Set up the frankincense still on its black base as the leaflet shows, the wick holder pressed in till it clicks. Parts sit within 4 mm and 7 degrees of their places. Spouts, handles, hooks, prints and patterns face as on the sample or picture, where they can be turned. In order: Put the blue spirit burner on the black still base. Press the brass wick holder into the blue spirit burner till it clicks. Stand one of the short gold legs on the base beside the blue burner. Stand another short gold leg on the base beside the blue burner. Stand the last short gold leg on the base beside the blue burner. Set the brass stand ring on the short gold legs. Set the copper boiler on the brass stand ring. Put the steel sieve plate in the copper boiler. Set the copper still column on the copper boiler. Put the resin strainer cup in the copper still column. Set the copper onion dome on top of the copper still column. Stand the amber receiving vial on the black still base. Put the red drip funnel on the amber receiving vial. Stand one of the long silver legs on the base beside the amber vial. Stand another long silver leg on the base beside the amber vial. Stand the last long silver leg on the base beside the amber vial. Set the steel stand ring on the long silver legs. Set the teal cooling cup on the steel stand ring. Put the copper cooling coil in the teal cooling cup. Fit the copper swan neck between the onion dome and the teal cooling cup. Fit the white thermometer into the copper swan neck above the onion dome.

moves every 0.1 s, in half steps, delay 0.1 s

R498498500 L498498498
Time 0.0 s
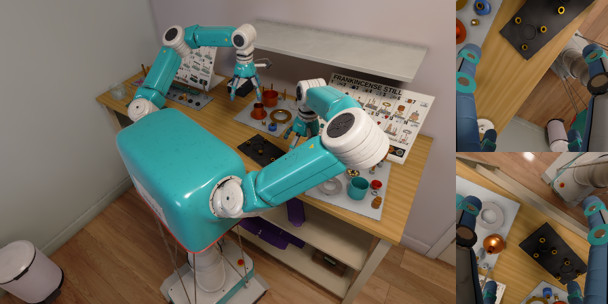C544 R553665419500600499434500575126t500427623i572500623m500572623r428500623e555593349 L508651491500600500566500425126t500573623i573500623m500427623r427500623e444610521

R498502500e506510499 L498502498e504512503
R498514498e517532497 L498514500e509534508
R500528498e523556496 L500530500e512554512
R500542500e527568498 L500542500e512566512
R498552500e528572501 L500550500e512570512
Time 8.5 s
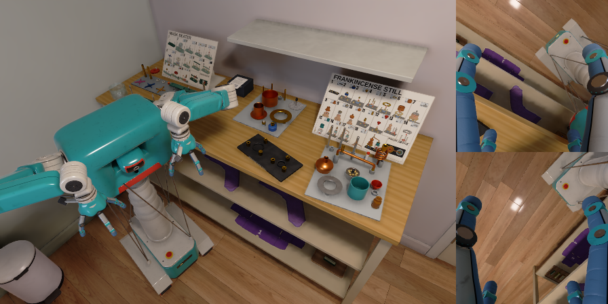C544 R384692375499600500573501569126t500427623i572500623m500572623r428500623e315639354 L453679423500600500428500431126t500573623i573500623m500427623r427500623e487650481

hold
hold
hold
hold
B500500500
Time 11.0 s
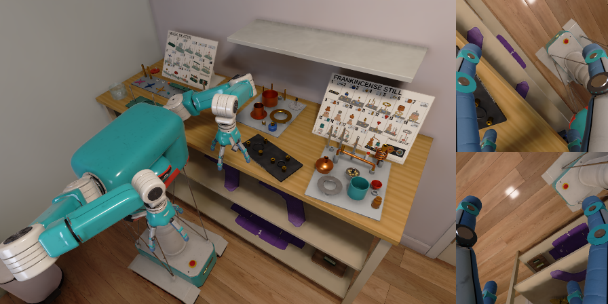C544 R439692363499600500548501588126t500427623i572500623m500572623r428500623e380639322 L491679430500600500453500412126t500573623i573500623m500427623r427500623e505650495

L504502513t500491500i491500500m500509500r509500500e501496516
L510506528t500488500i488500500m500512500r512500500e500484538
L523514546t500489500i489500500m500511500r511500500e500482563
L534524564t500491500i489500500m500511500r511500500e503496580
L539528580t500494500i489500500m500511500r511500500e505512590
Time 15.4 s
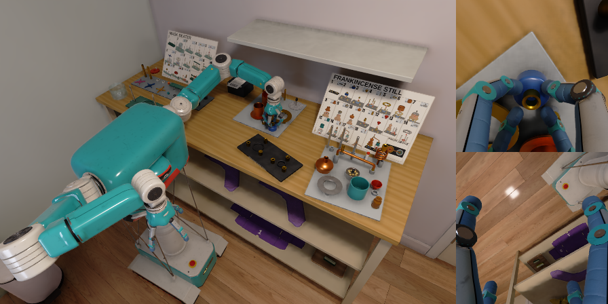C544 R439692363499600500548501588126t500427623i572500623m500572623r428500623e380639322 L541724527500600501453501412033t500523623i523500623m500477623r477500623e483663568

hold
hold
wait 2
L499496504
hold
hold
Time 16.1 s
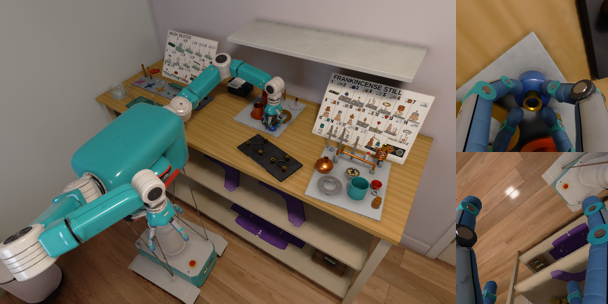C544 R439692363499600500548501588126t500427623i572500623m500572623r428500623e380639322 L541724527500600501453501412033t500523623i523500623m500477623r477500623e483663568

hold
Lt500496500i495500500m500505500r505500500
hold
Lt500496500i495500500m500505500r505500500
Lt500496500i495500500m500505500r505500500
Lt500496500i495500500m500505500r505500500
Lt500496500i495500500m500505500r505500500
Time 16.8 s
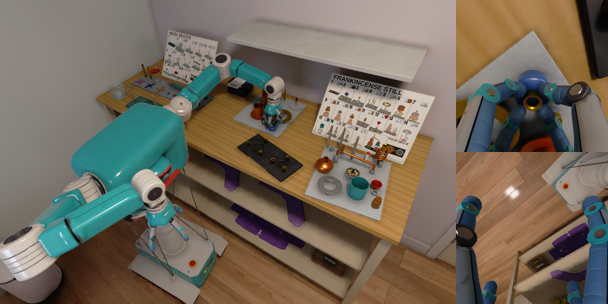C544 R439692363499600500548501588126t500427623i572500623m500572623r428500623e380639322 L541724527500600501453501412023t500519623i518500623m500482623r482500623e483663568

Lt500499500i494500500m500505500r506500500
Lt500501500i494500500m500505500r506500500
Lt500499499i497500498m500502499r503500498
Lt500493497i490500494m500509495r510500494
Lt500488495i483500490m500516491r517500490
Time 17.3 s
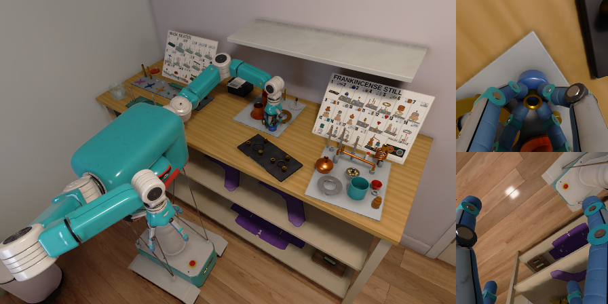C544 R439692363499600500548501588126t500427623i572500623m500572623r428500623e380639322 L541723527500600501453501412018t500517623i515500625m500486624r485500625e483663568

L498500500t500486493i478500487m500520488r521500487
L498492500i479500488r520500488
L498480500m500518489
L495464493
L487450482i480500489
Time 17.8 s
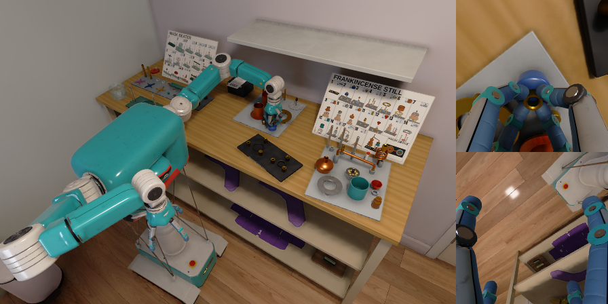C544 R439692363499600500548501588126t500427623i572500623m500572623r428500623e380639322 L541722527500600501453501412014t500515623i514500623m500488623r487500623e483662568

L473446465
L461450445
L451466431
L446484424e514496486
L446502422e519498483
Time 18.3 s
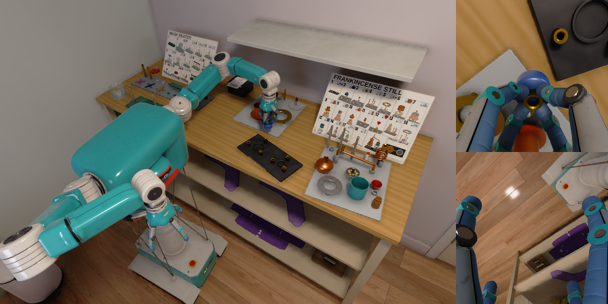C544 R439692363499600500548501588126t500427623i572500623m500572623r428500623e380639322 L533711515500600501453501412014t500515623i514500623m500488623r487500623e484661567

L450516421
L461526433
L472530447t500486493r519500490
L482528464
L488520478
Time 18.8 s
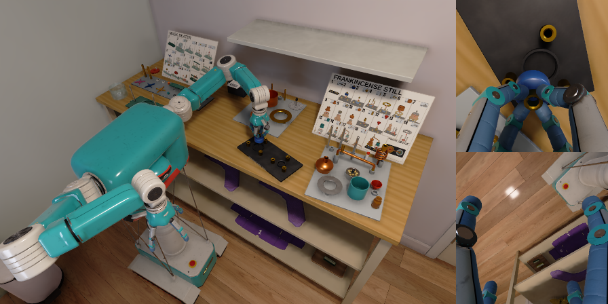C544 R439692363499600500548501588126t500427623i572500623m500572623r428500623e380639322 L522716496500600501453501412014t500515623i514500623m500488623r487500623e491662561

L494510489
L498502498498500500500
L498498500
hold
hold
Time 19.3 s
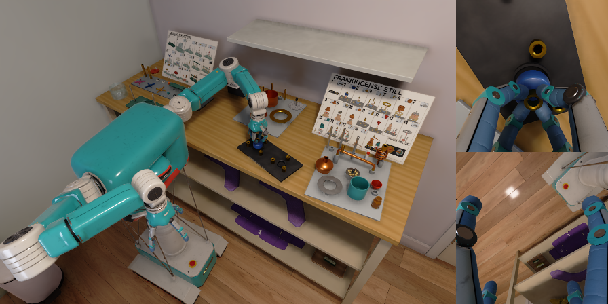C544 R439692363499600500548501588126t500427623i572500623m500572623r428500623e380639322 L520719493500600500453500412014t500515623i514500623m500488623r487500623e492664559

L500498502
L502502502498500502500t500485492i481500489m500517490
L502506502
L502508502
L500508502
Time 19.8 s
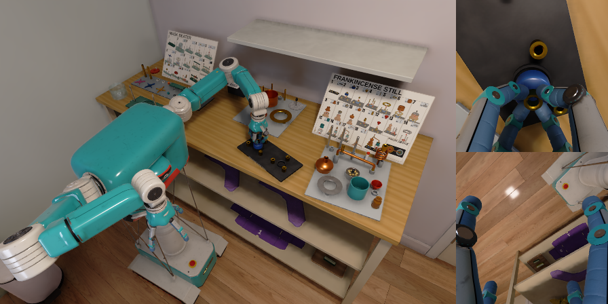C544 R439692363499600500548501588126t500427623i572500623m500572623r428500623e380639322 L521721493499600499453499412014t500515623i514500623m500488623r487500623e492664559

L498508502
L498508500
hold
L498498502
L500498502
hold
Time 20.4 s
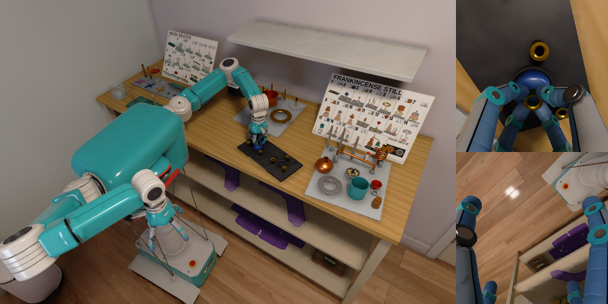C544 R439692363499600500548501588126t500427623i572500623m500572623r428500623e380639322 L521722493499600499453499412014t500515623i514500623m500488623r487500623e492665560

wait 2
L498498500
Lt500488493i485500492m500514492r515500492
L498496500t500495498i494500498m500506498r506500498
Lt500501500i501500500m500499500r499500500
L500496500t500502500i502500500m500498500r498500500
Lt500503499i503500499m500497499r497500499
Lt500504499i504500499m500496499r496500499
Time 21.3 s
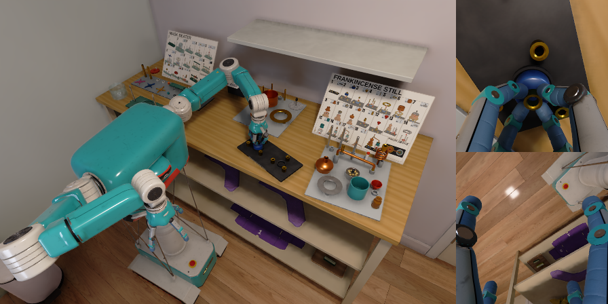C544 R439692363499600500548501588126t500427623i572500623m500572623r428500623e380639322 L521722493499600499453499412018t500517623i516500624m500486623r485500624e492665559

L498494502t500507500i507500500m500492500r492500500
L498486502t500504500i506500500r493500500
L500474502
L502460512m500497500r498500500
L505452529t500500501
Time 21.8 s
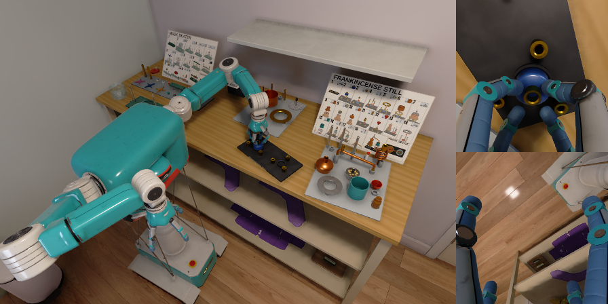C544 R439692363499600500548501588126t500427623i572500623m500572623r428500623e380639322 L521720493499600499453499412031t500523623i522500623m500479623r478500623e492664560

L510456552m500499500
L514470571
L520492586502500500500
L523508593
L523520595
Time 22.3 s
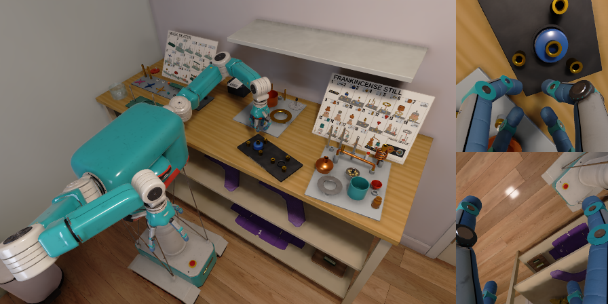C544 R439692363499600500548501588126t500427623i572500623m500572623r428500623e380639322 L524711508499600499453499412032t500523623i523500623m500477623r477500623e483660567

L521528593
L519528582
L515524567
L510518546502500498500
L507512530
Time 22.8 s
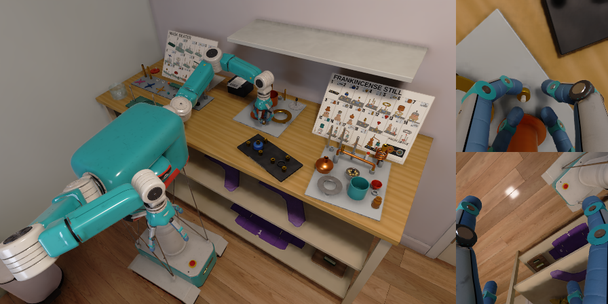C544 R439692363499600500548501588126t500427623i572500623m500572623r428500623e380639322 L530718532499600500453499412032t500523624i523500623m500477623r477500623e472657574

L504504515
hold
hold
hold
hold
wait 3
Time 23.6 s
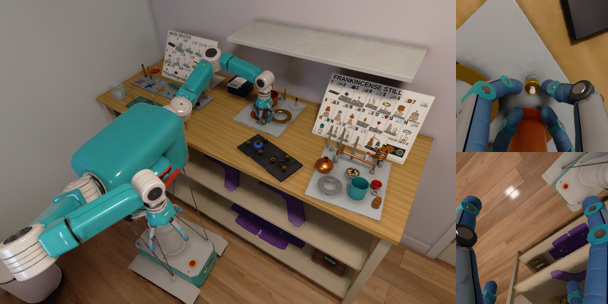C544 R439692363499600500548501588126t500427623i572500623m500572623r428500623e380639322 L531720536500600501453501412032t500523624i523500623m500477623r477500623e471656574

L498508500
L498518500
L500526500
L500528502
L498522502
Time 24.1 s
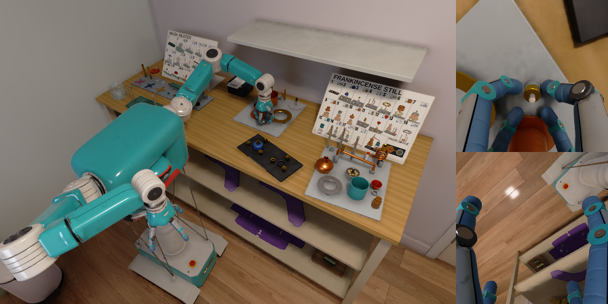C544 R439692363499600500548501588126t500427623i572500623m500572623r428500623e380639322 L531725535500600501453500412032t500523624i523500623m500477623r477500623e472657574

L498514500
hold
hold
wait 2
Lt500495500i496500500m500504500r504500500
Lt500494500i495500500r505500500
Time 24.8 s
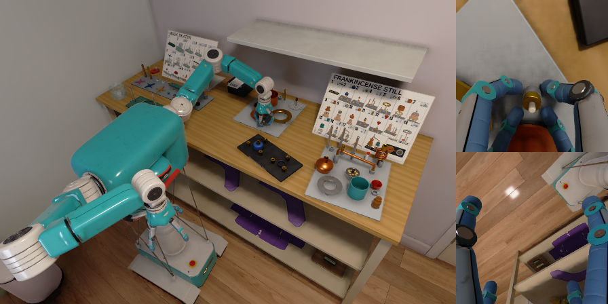C544 R439692363499600500548501588126t500427623i572500623m500572623r428500623e380639322 L531728535500600501453501412032t500523624i523500623m500477623r477500623e473658574

Lt500494500m500505500r505500500
Lt500494500i495500500m500505500r505500500
Lt500494500i495500500m500505500r505500500
Lt500494500i495500500m500505500r505500500
Lt500499499i495500500m500505500r505500500
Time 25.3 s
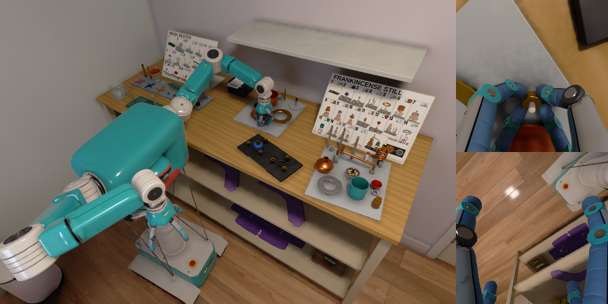C544 R439692363499600500548501588126t500427623i572500623m500572623r428500623e380639322 L531728535500600501453501412018t500515624i517500623m500483623r483500623e473658574

L500498502i495500500m500500499r501500500
Lt500493496i493500496m500508496r508500496
Lt500483492i482500489m500519489r519500489
Lt500477487i472500480m500529481r529500480
Lt500476485i471500478m500530479r530500478
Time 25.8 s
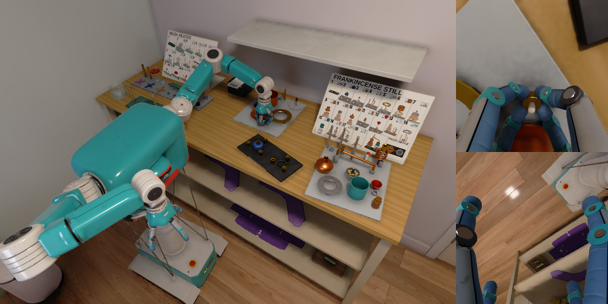C544 R439692363499600500548501588126t500427623i572500623m500572623r428500623e380639322 L531728535500600501453500412014t500513623i514500623m500485623r486500623e473658574

L500496502
L500484502i472500479
L498470500
L492454487
L485446469
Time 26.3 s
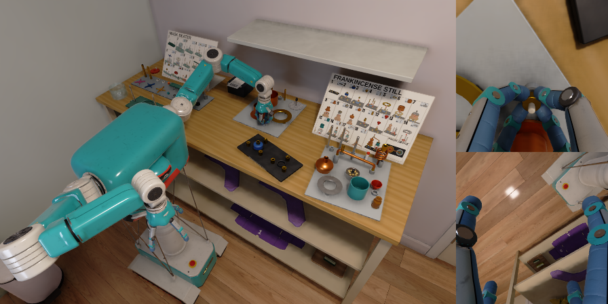C544 R439692363499600500548501588126t500427623i572500623m500572623r428500623e380639322 L531725535500600501453500412013t500512623i513500622m500486623r486500623e472657574

L479450446
L472460426
L472472412
L475482407
L479492405e557516463
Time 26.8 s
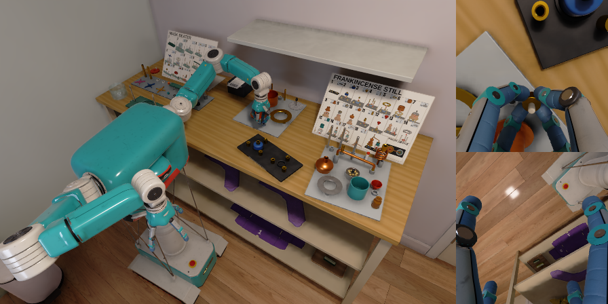C544 R439692363499600500548501588126t500427623i572500623m500572623r428500623e380639322 L525714519500600501453501412013t500512623i513500622m500486623r486500623e476658571

L483500408e558516457
L487506421e552516458
L490512439
L492510460
L494508475
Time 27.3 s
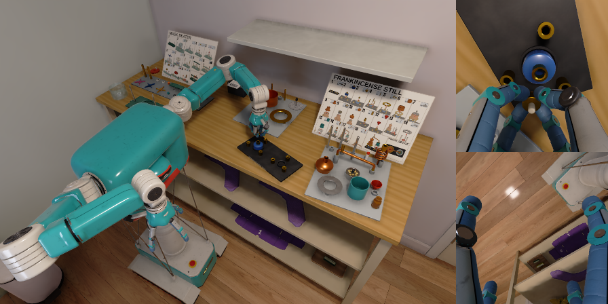C544 R439692363499600500548501588126t500427623i572500623m500572623r428500623e380639322 L521715496500600501453501412013t500512623i513500622m500486623r486500623e490663561

hold
L498500498
hold
hold
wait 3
L499496504
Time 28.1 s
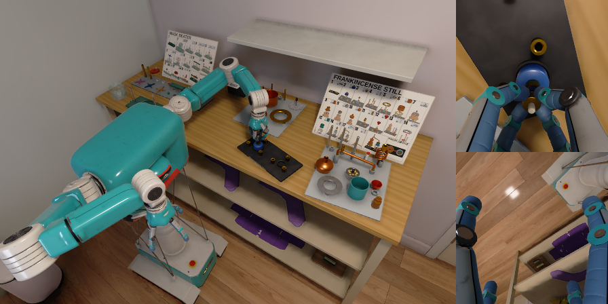C544 R439692363499600500548501588126t500427623i572500623m500572623r428500623e380639322 L521716493500600501453500412013t500512623i513500622m500486623r486500623e493664559

hold
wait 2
L498500498
L497502493502500502500
L497504493
L498506498
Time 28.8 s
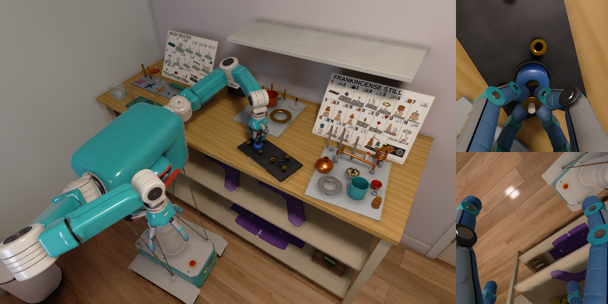C544 R439692363499600500548501588126t500427623i572500623m500572623r428500623e380639322 L521717493499600501453500412013t500512623i513500622m500486623r486500623e493664558

L498508502
L498508502
L498510500
L498514500
L498516502
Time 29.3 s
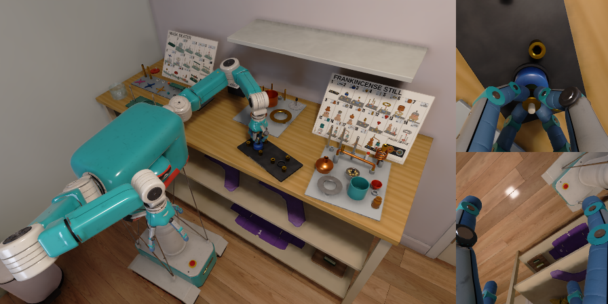C544 R439692363499600500548501588126t500427623i572500623m500572623r428500623e380639322 L521719492499600501453501412013t500512623i513500622m500486622r486500623e494665558

L498520502
L498522502
L498526502
L498530502
L498526500
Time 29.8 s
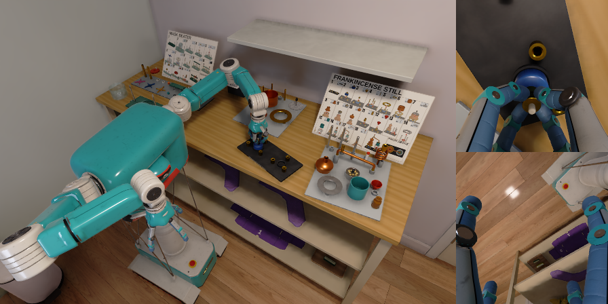C544 R438692363500600500548501588126t500427623i572500623m500572623r428500623e380639322 L521721492500600501453501412012t500512623i513500622m500486622r487500622e494665558

L498530502
L500532502
L502500500
L500498500502500502500
L500502500
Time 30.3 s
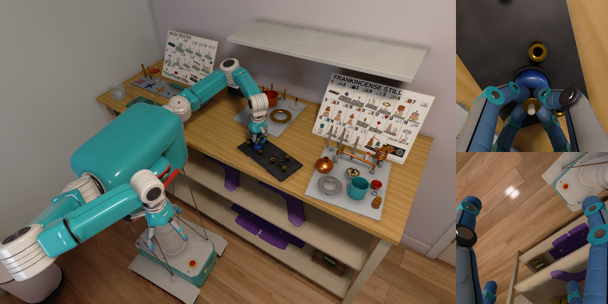C544 R438692363499600500548501588126t500427623i572500623m500572623r428500623e380639322 L521720492499600501453501412012t500512623i513500622m500486622r487500622e494665558

hold
hold
hold
L498500502
L498498502
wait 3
Le499486496
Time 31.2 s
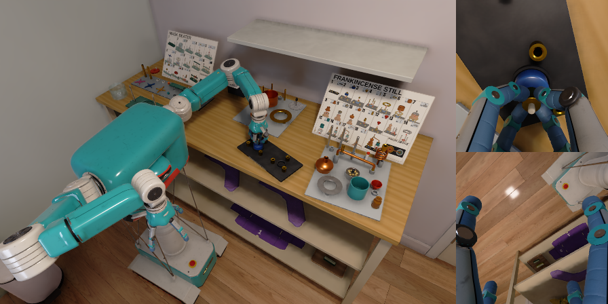C544 R439692363499600500548501588126t500427623i572500623m500572623r428500623e380639322 L521720492499600501453501412012t500512623i513500622m500486622r487500622e494665558

Le497476495
Le494474497
Le497478493
Le497480495
Le497480495
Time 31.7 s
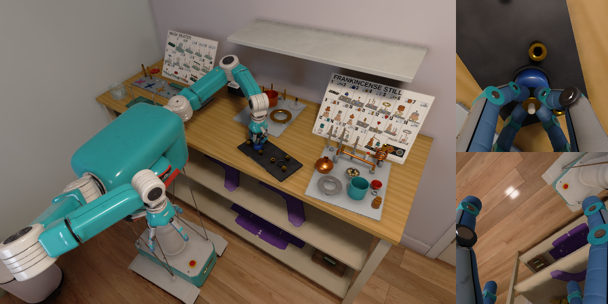C544 R439692363499600500548501588126t500427623i572500623m500572623r428500623e380639322 L521720492499600501453501412012t500512623i513500622m500486622r487500622e493660557

hold
hold
hold
L498496502t500487492i483500490m500518490r518500490
Lt500499499i498500499m500502499r502500499
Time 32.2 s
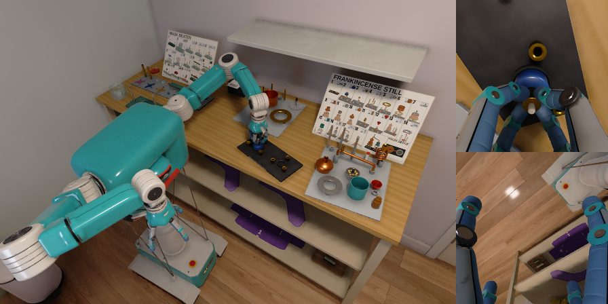C544 R439692363499600500548501588126t500427623i572500623m500572623r428500623e380639322 L521720492499600501453500412013t500512623i513500622m500486622r487500622e492658557

L500496500t500501500i501500500m500499500r499500500
L500496500t500502500i502500500m500498500r498500500
Lt500503500i503500500m500497500r497500500
L498494500t500508500i507500500m500493500r493500500
L498484502t500509499i508500500m500492500r492500500
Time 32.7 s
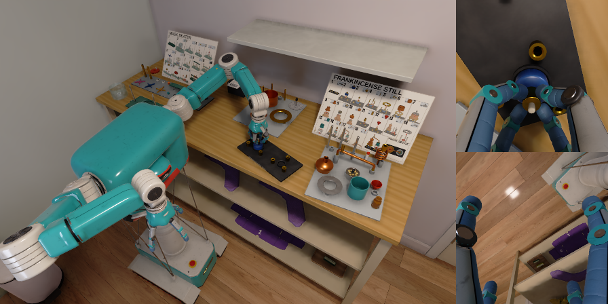C544 R439692363499600500548501588126t500427623i572500623m500572623r428500623e380639322 L521720492499600501453501412019t500515624i516500622m500483623r484500623e492658557

L500472502t500506499i506500500m500495500r495500500
L501456506
L499444516t500501500
L501444543500498500500
L507450568500496500500
